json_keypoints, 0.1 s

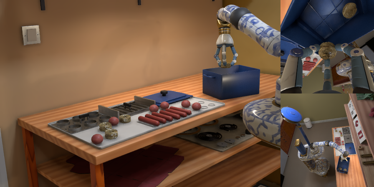R 548 -254 174, -20 20 -96, -98 0 20, 47, tips 0 -31 147, 28 16 147, -27 16 147. Base. Camera -545 1321 505, 72 -65 -25, -67 -74 -4
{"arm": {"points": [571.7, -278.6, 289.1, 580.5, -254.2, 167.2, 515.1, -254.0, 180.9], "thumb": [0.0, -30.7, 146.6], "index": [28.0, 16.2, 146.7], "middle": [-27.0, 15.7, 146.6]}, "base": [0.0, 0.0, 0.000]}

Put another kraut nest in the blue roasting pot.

{"arm": {"points": [571.8, -278.5, 287.8, 573.3, -254.2, 167.5, 522.6, -254.1, 178.1], "thumb": [0.0, -27.9, 146.0], "index": [24.2, 14.0, 145.8], "middle": [-24.8, 12.8, 145.6]}, "base": [0.0, -0.1, 0.000]}
